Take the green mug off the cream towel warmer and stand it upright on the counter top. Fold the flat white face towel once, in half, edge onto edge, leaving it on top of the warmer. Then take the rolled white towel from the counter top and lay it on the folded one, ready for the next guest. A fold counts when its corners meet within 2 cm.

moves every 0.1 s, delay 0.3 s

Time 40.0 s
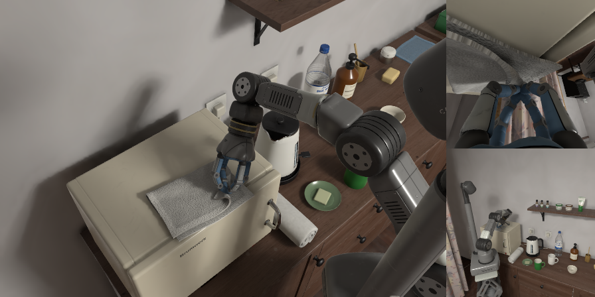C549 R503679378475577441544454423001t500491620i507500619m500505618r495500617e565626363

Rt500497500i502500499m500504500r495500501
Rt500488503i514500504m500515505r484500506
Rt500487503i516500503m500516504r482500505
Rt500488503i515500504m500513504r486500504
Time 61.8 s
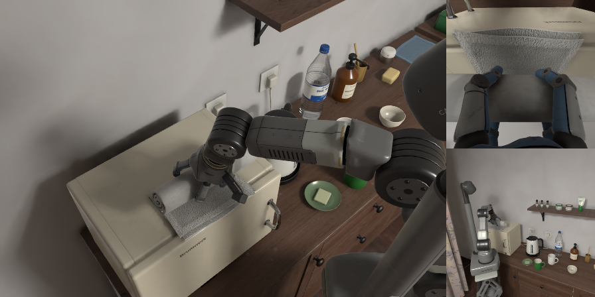C549 R489670378474592529405471508087t500453627i540500625m500554627r449500627e568611338

R501498499t501501500i478497494m505481500r513497500
R501498499t501501500i478497495m505481500r513497500
R501500499t501501500i478497495m505481500r513497500
R502503499t501501500i478497495m505481500r513497500
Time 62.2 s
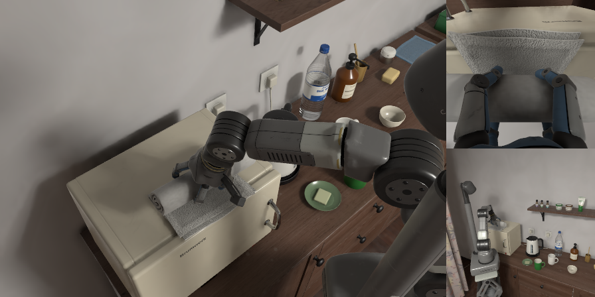C549 R489671378474592529405470509087t500453627i540500624m500554627r449500627e568611338

R502504499t501501500i478497495m505481500r513497500
R501503499t501501500i477497495m506481500r513497500
R501504499t501501500i477497494m506481500r513497500
R502504499t501501500i477497494m506481500r513497500
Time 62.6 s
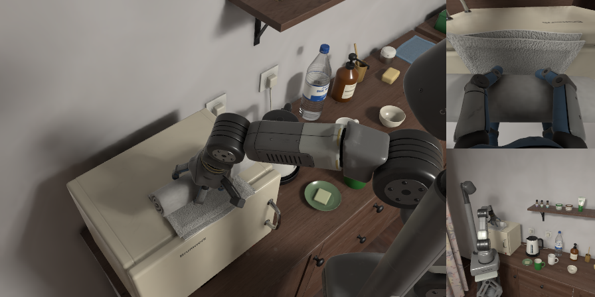C549 R489673378474592529405470509087t500453627i540500624m500554627r449500627e568611338

R502503500t501501500i477497494m506481500r513497500
R502504500t501501500i477497494m506481500r512497500
R501498499t501501500i477497494m506481500r512497500
Rt501501500i477497495m506481500r512497500
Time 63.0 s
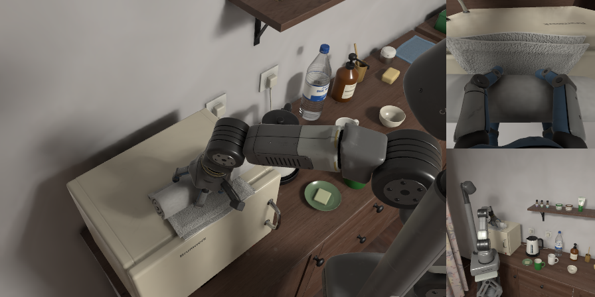C549 R489675378474592529405470509087t500453627i540500624m500554627r448500627e567611338

R501498500t501501500i477497494m506481500r513497500
Rt501501500i477497494m506481500r513497500
Rt501501500i477497494m506481500r512497500
Rt501501500i477497494m506481500r512497500
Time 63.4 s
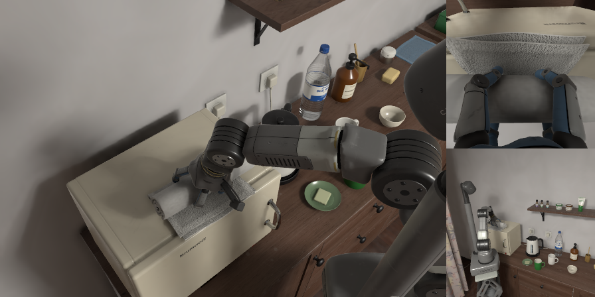C549 R489675378474592530405471509087t500453627i540500624m500554627r448500627e567612338

R502499500t501502501i484498497m503487501r509498501
Rt500500501i495499499m501496500r502499500
Rt500498500i501500500m500501500r499500500
Rt500496500i503500500m500503501r497500501
Rt500493500i505500500m500505501r494500501
Rt500477497i530500498m500525491r475500493
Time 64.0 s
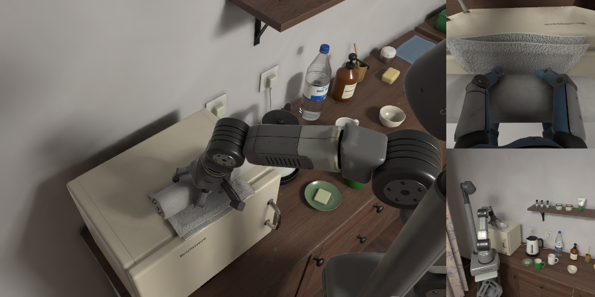C549 R489675378474592529405471509089t500453628i542500624m500555627r447500627e567611338

Rt500465488i547500488m500540478r461500482
Rt500473489i540500488m500532482r473500486
Ri517500493m500513491r489500493
Rt500497498i500500499m500497501r503500501
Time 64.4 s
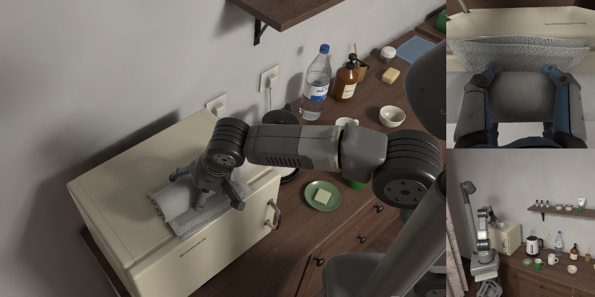C549 R489675378474592529405470509126t500431625i568500624m500576621r426500622e567611338

Ri495500502m500491506r505500503
Rm500492506
Rt500502501
hold
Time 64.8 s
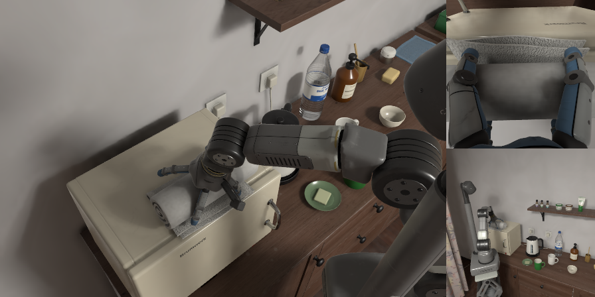C549 R489675378474592529405470509126t500417617i583500617m500587614r416500616e567611338

hold
Rt500501500
hold
hold
hold
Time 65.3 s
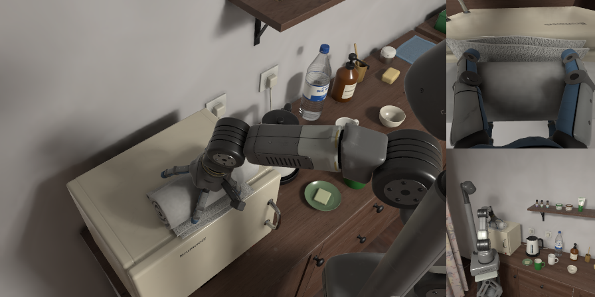C549 R489675378474592529405471509126t500419618i582500618m500582618r418500617e567611338

hold
hold
R501499500
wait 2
R505487496t500497498i503500498m500503498r497500498
R508474492t500496498i504500498
R511466488t500497498i503500498
R513462486m500501499
R515461483
R516461480
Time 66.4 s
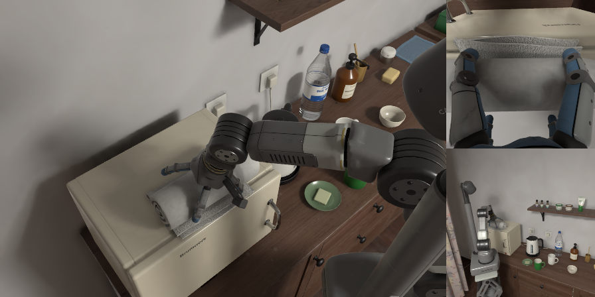C549 R491668376474592529405470509126t500416616i584500616m500584617r416500616e571609336

R517463479
R516468481
R513476485500501500500
R508485490
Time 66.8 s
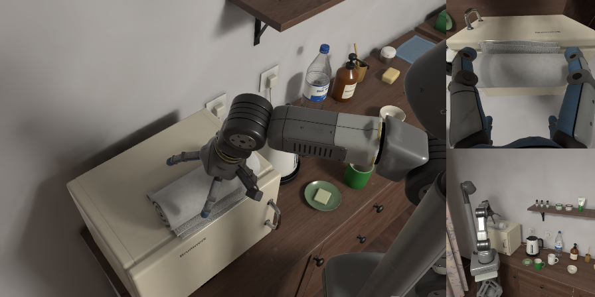C549 R496653369474592529405470509126t500415615i585500615m500585616r415500616e577606333

R504492495
hold
hold
hold
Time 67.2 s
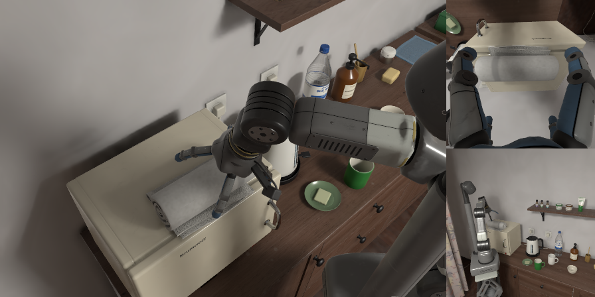C549 R502643363474592530405470510126t500415615i585500615m500585616r415500616e581604330

hold
hold
hold
hold
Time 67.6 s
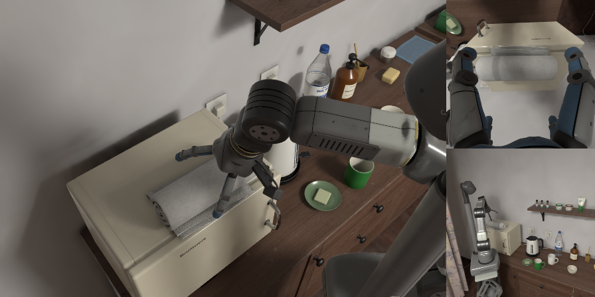C549 R502642362474592530405470510126t500415615i585500615m500585616r415500616e582604330

hold
hold
hold
hold
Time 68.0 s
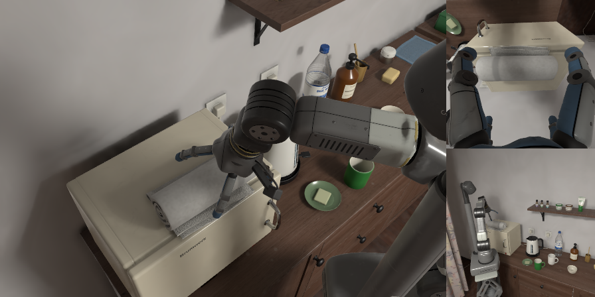C549 R502642363474592530405470510126t500415615i585500615m500585616r415500616e582604330

done
